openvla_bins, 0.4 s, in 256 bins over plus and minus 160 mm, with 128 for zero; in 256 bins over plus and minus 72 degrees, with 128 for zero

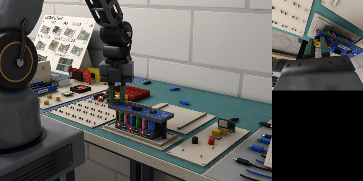R -56 18 1031, 0 96 28, 100 2 -8, 19. Base. Camera 1213, -1 -96 -29

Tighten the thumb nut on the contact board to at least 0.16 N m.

128 128 128 128 215 153 1 128 128 128
